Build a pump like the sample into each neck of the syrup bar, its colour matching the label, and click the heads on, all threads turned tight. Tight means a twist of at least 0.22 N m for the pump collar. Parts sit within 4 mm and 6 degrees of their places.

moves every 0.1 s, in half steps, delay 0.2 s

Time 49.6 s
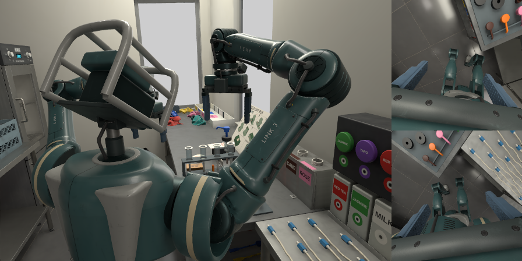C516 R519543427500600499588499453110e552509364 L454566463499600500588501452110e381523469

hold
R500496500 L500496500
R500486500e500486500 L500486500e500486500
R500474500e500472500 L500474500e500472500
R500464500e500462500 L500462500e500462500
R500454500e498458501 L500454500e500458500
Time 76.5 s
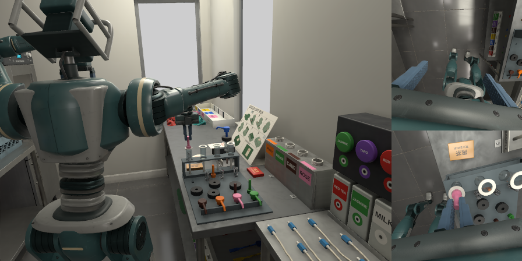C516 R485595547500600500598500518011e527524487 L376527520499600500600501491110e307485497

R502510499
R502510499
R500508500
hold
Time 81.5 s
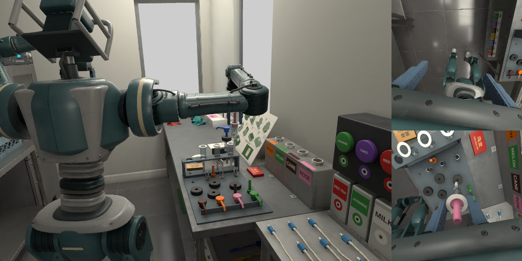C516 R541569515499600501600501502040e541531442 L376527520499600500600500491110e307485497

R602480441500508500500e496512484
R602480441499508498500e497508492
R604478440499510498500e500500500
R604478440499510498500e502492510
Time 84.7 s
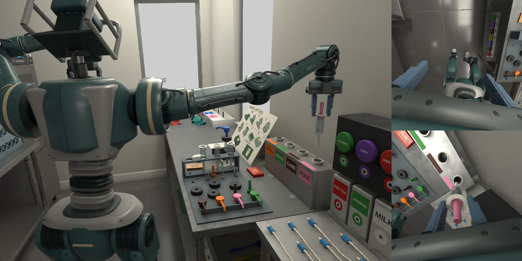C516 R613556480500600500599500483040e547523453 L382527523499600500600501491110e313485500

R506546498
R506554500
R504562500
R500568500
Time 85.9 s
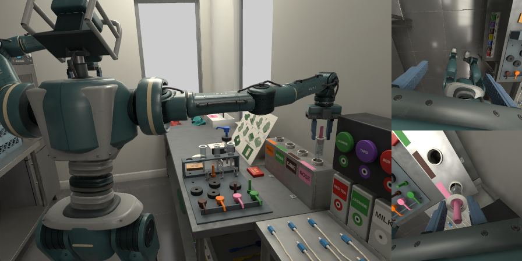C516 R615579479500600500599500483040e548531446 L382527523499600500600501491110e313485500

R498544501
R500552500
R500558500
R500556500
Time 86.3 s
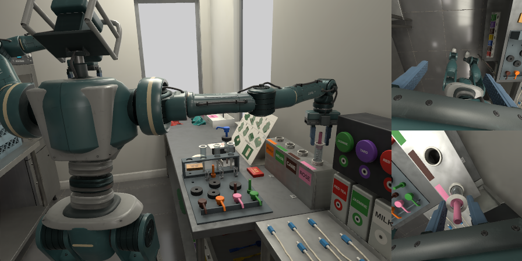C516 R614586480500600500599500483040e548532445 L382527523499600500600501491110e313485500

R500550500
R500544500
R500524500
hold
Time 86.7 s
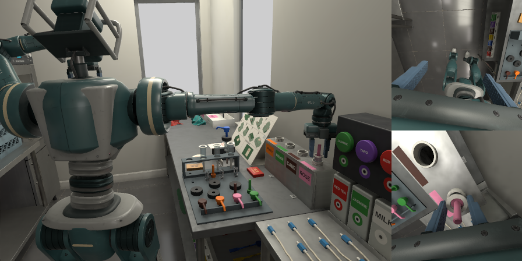C516 R614598480500600500599500483040e548534446 L382527523499600500600501491110e313485500

hold
hold
R500500500
R500500500499500498512
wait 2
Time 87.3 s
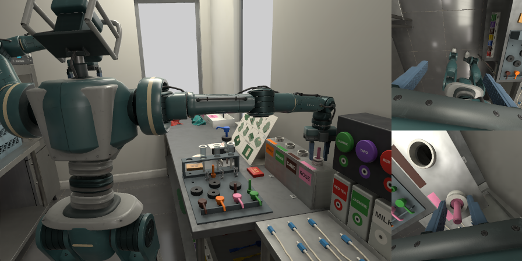C516 R614600480500600500599500483040e548534446 L382527523499600500600501491110e313485500

hold
hold
hold
hold
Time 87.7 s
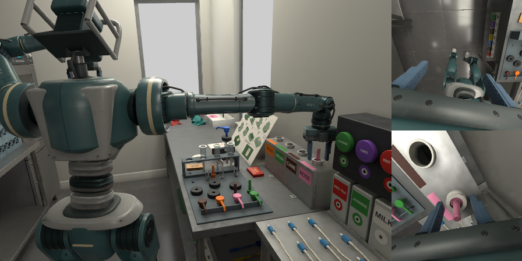C516 R614600480501600500599499483052e548534446 L382527523499600500600501491110e313485500

R498476501
R494450502501500502500
R484436508
R473436514500498500500
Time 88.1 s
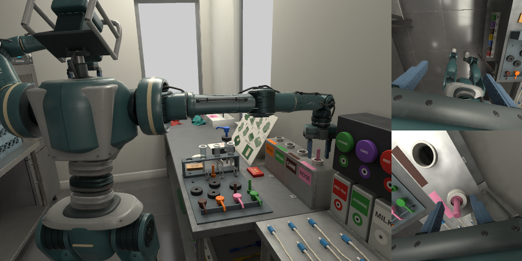C516 R614596480501600500599499483052e548534445 L382527523499600500600501491110e313485500

R467452514500496500500
R461474516500496500500
R448496526500494500500e496512472
R433510533498494501500e495516470 Le502502499
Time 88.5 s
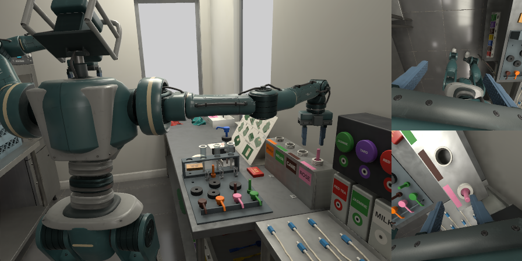C516 R608584483501600501599499485052e547533439 L382527523499600500600501491110e313485500

R415524542498492501500e493512470
R403534549501490502500e495508474
R393540552501490502500
R393540552501490502500
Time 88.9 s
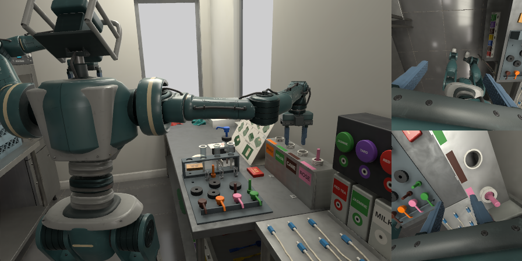C516 R591587491501600500600499490052e546536432 L382527523499600500600501491110e313485500

R392540553501490502500
R392540553500490500500
R393540552500490500500
R392540555501490502500
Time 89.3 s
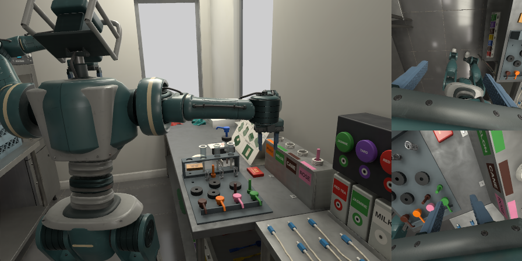C516 R568596502501600500600499498052e546536430 L382527523499600500600501491110e313485500

R394540554501490502500
R394540554501490502500
R390540554500490500500
R392538553500490500500e498492586
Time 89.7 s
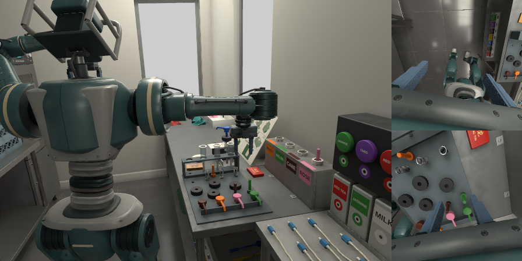C516 R544605514501600500600499505052e547534439 L382527523499600500600501491110e313485500

R392538555501488502500e492490595 Le498496501
R395538552501490502500e487496598
R412534543500492500500e481502586
R430532535500492500500
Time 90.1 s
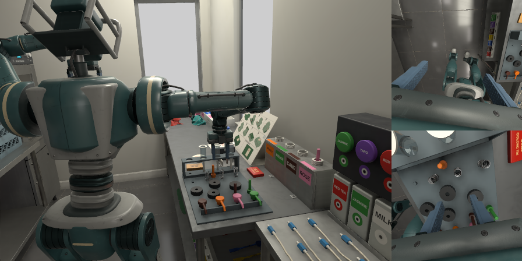C516 R520614525500600500599500513052e547533458 L382527523499600500600501491110e313484500

R459536522
R484536508
R496522501
R500506500
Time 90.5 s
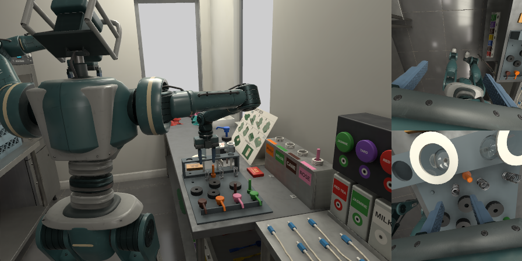C516 R507621532500600499598500517052e543534474 L382527523499600500600501491110e313484500

hold
hold
R501514502500500500480
R501528502
R500536500
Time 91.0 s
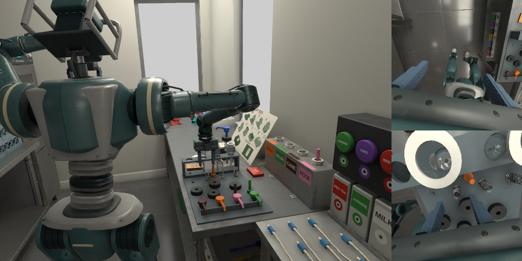C516 R507623532500600500598500517052e542535475 L382527523499600500600501491110e313484500

R499536498
R500532500
R500524500
R500514500
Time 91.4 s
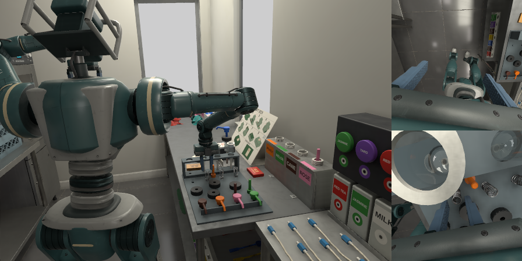C516 R507630532500600499598500517032e541538477 L382527523499600500600501491110e313484500

hold
R500500500
hold
R500500500500500500486
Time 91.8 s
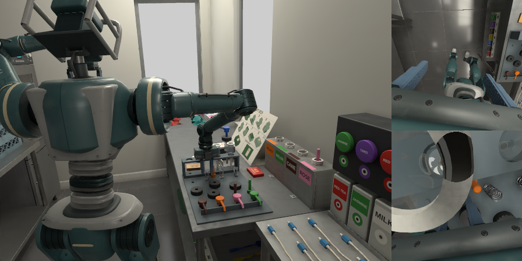C516 R507634532500600500598500517032e540539478 L382527523499600500600501491110e313484500

hold
hold
hold
R500496500
R500480500
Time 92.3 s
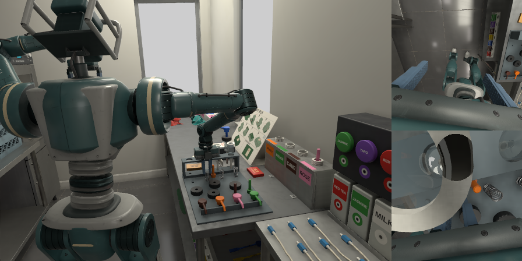C516 R507634532500600500598500517020e540539478 L382527523499600500600501491110e313484500

R501458502e507480489
R499430509e508472486
R497410514e508470486
R496398518e506472487
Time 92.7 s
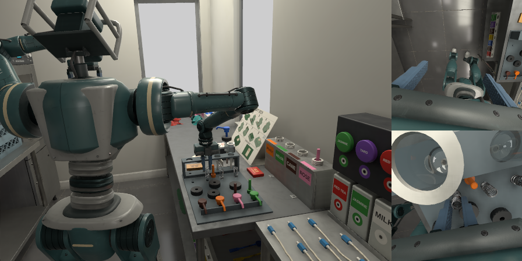C516 R507627532500600500598500517019e541537477 L382527523499600500600501491110e313485500

R496394523e500470496
R494398524e501470497
R495408521e496474506
R496428518500500500500e496474506
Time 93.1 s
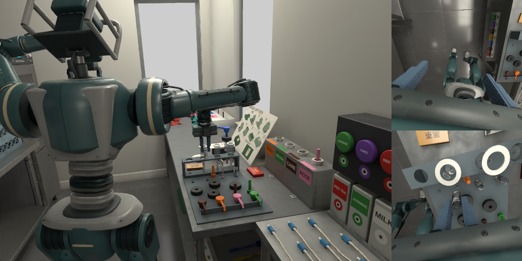C516 R506605537500600500598500517019e542530474 L382527523499600500600501491110e313485500

R496452518e495486510
R495476532e488490526
R493496543
R492502548
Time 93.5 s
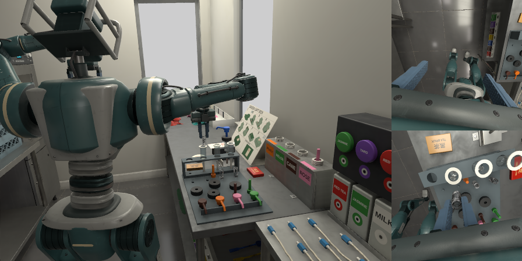C516 R505590541500600500598500518019e541526476 L382527523499600500600501491110e313484500

R492502541
R496502523
hold
hold
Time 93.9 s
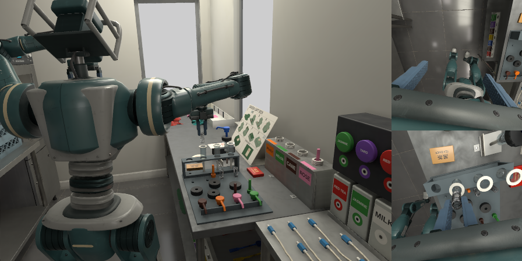C516 R503591550500600500598500518019e537525484 L382527523499600500600501491110e313485500

hold
R502514499
R503530501
R503544501
R500550500
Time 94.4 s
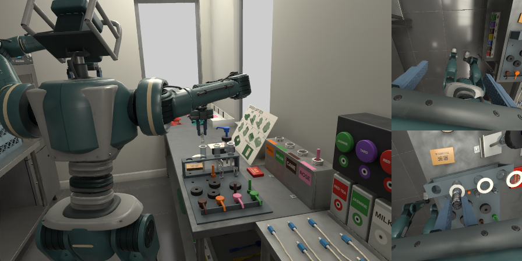C516 R503592551500600500598500518019e537525485 L382527523499600500600501491110e313485500

R500548500
R500542500
R500524500
hold
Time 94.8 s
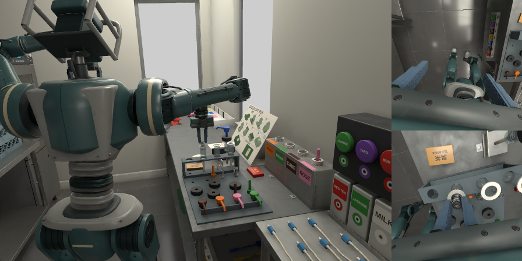C516 R503602551500600500598500517019e536529486 L382527523499600500600501491110e313485500

hold
hold
R502500499500500500509
hold
R500500500
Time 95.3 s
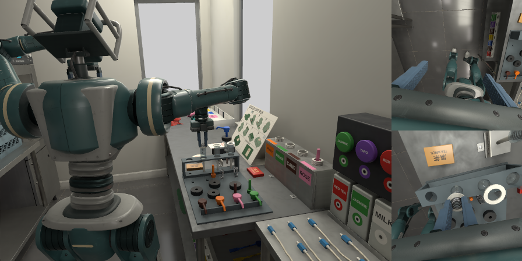C516 R503605551500600500598500517019e536530487 L382527523499600500600501491110e313485500

hold
R501494497
R504482492e504486492
R511476479
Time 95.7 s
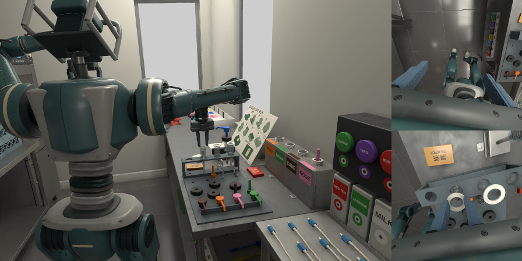C516 R504605551500600500598500517028e536530487 L382527523499600500600501491110e313485500

R523480457
R533496434
R540512423
R546522411
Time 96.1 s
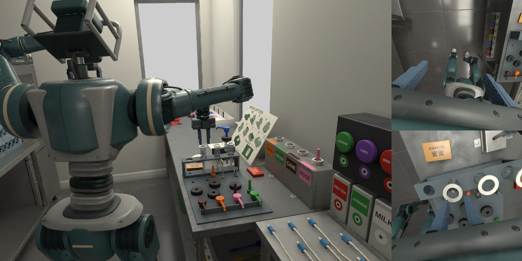C516 R506601546500600500598500518028e539528481 L382527523499600500600500491110e313485500

R551530400
R553534395
R554534393
R553532395
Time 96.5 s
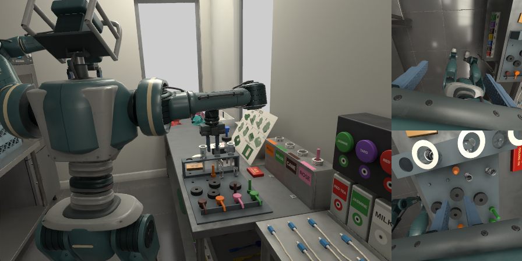C516 R516605526500600500598500518028e546532460 L382527523499600500600500491110e313485500

R553532395498500501500
R548532405
R538530424
R526532448
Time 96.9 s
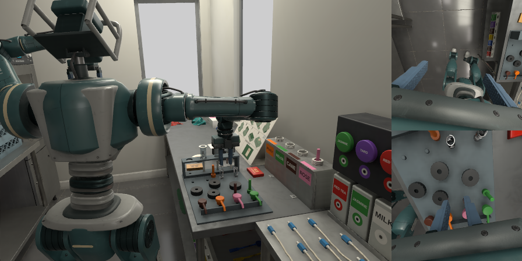C516 R528612503500600500598500518028e546536434 L382527523499600500600500491110e313485500

R514534474
R505528492
R501514497e499506503
R500502500
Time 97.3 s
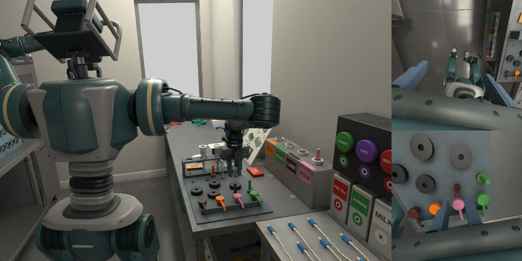C516 R534619491500600500598500517028e544536423 L382527523499600500600501491110e313485500

hold
hold
R501514502
R501528502
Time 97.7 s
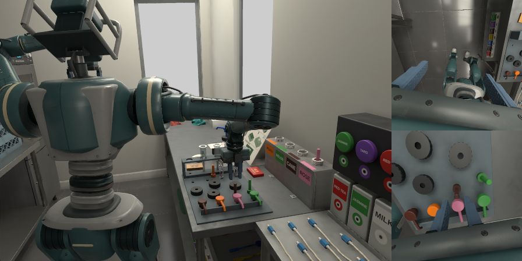C516 R534621491500600500598500517028e544536423 L382527523499600500600501491110e313484500

R501534502
R501534502
R499530503
R498526501
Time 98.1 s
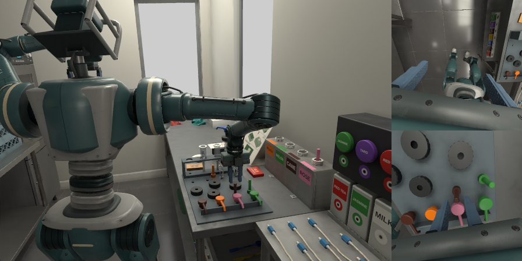C516 R534626491500600500598500518028e545536426 L382527523499600500600501491110e313484500

R500516500
hold
hold
hold
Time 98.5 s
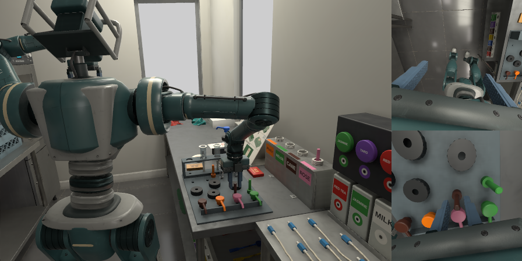C516 R534632491500600500598500517028e546536430 L382527523499600500600501491110e313484500

R500500500500500500480
hold
hold
hold
hold
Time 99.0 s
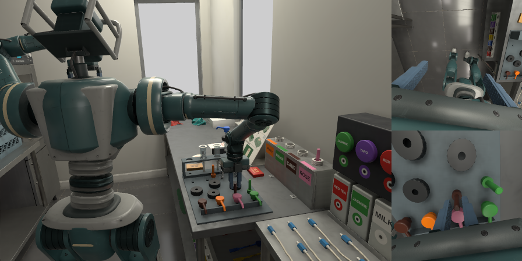C516 R534632491500600500598500517017e546536430 L382527523499600500600501491110e313484500

hold
R499490503
R498476505
R491464516
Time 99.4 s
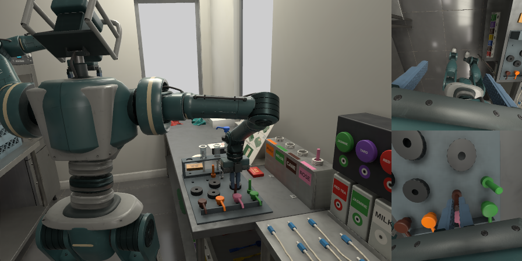C516 R534632491500600500598500517011e546536430 L382527523499600500600501491110e313484500

R482458537
R471454555
R462444571
R458436582
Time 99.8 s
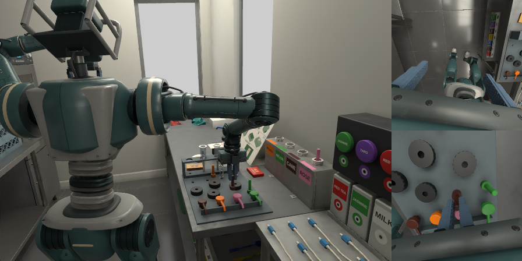C516 R531623497500600500598500517011e546535430 L382527523499600500600501491110e313484500

R458436584
R458436584
R458436582
R456436582
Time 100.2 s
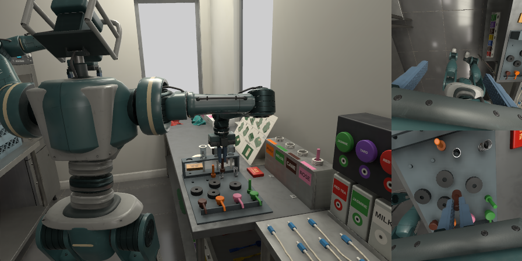C516 R522610515500600500598500518011e548534446 L382527523499600500600501491110e313484500

R457436584
R460440577
R465446566
R470462558
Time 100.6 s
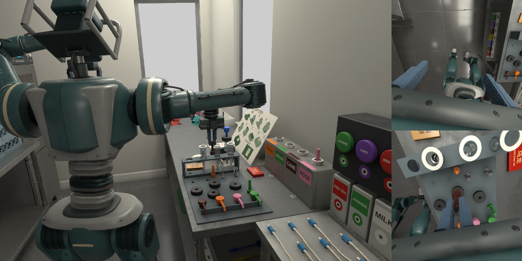C516 R513596533500600499598500518011e545530464 L382527523499600500600501491110e313484500

R473484555e477482553
R476502550
R478508544
R485508529
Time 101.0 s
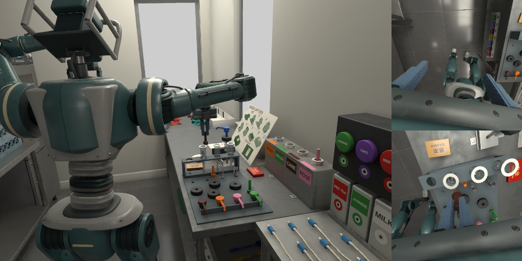C516 R506589546500600499598500518011e540526478 L382527523499600500600501491110e313485500

R494504513
hold
hold
hold
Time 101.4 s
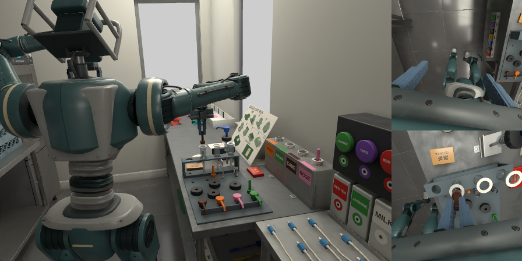C516 R503591551500600499598500518011e537526485 L382527523499600500600501491110e313485500

R500502500
R500506500
R500510500
R500512500
R502512499
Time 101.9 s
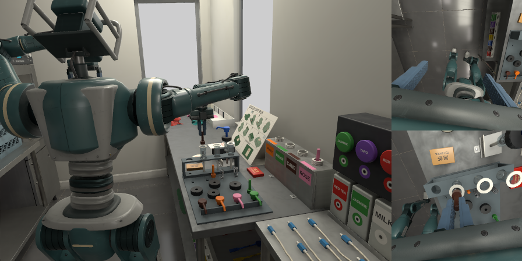C516 R503591551500600500598500518011e537526485 L382527523499600500600501491110e313485500

R502510499
R500510500
R500512500
R500512500
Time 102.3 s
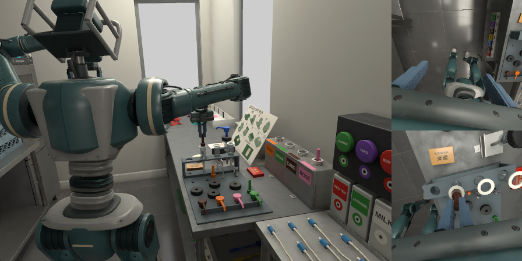C516 R504594551500600499598500518011e537527485 L382527523499600500600501491110e313485500

R500510500
R500510500
R500510500
R500510500
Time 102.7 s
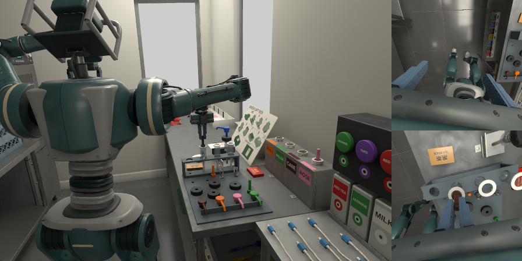C516 R504596551500600499598500518011e537528485 L382527523499600500600501491110e313485500

R500512500
hold
R500504500
hold
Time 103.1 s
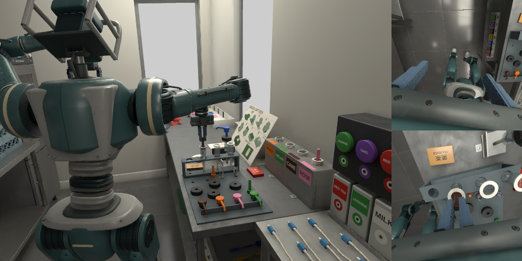C516 R504599551500600499598500518011e537529486 L382527523499600500600501491110e313485500

hold
hold
R500498500500500500540
R500498500500500500540
R500500500500500500540
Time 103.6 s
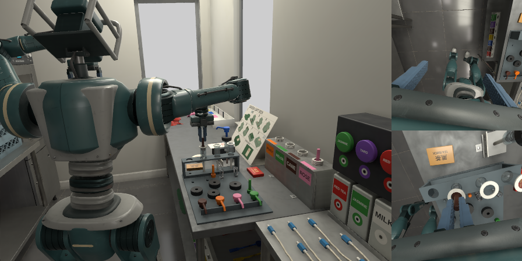C516 R504599551500600499598500518011e537529486 L382527523499600500600501491110e313485500

R500500500500500500532
hold
hold
hold
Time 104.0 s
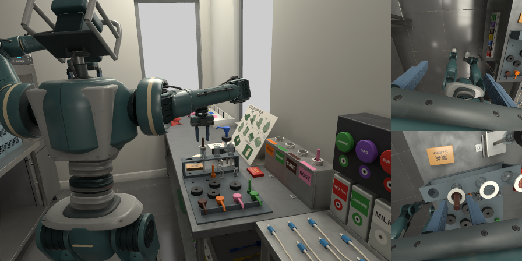C516 R504599551500600499598500518042e537529486 L382527523499600500600501491110e313485500

hold
R500510500
R500526500
R500536500
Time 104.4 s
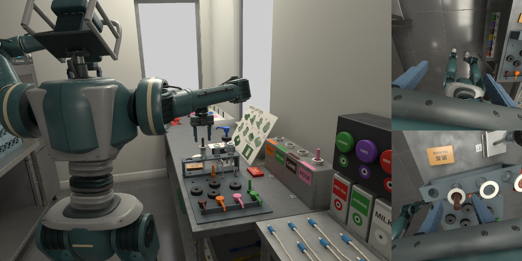C516 R504599551500600499598500518056e537529486 L382527523499600500600501491110e313485500

R499538498
R499528498
R500514500
R500502500
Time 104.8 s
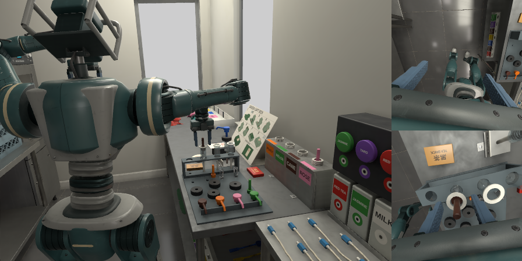C516 R504606551500600499598500518056e536531486 L382527523499600500600501491110e313485500

hold
hold
R500500500502500499481
hold
hold
